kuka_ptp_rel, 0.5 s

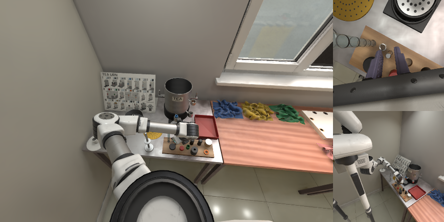R joints -40 81 115 129 133 91 -126, 617 -101 62, 35 21 -91, 50 -86 0, 24. Torso joints 674. Base. Camera 248 -6 743, 67 -5 -74, -8 -100 0

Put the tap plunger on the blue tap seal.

GRIP(8.8)
